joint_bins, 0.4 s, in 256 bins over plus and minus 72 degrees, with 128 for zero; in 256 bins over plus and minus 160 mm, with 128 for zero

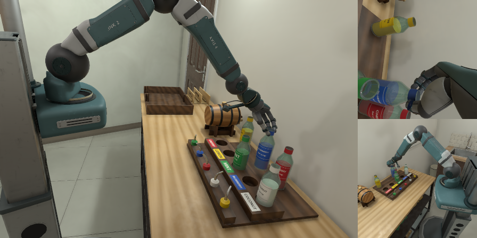R joints 26 47 92 -10 -53, 680 -317 216, 15 -60 -78, 97 24 0, 21, tips 16 29 123, 24 66 125, 6 65 125. Torso joints 781. Base. Camera -22 -701 540, 53 75 -39, 83 -55 8

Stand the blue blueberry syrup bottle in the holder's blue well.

135 117 150 116 128 16 128 128 128 128 128 128 128 128 128 128 128 128 128
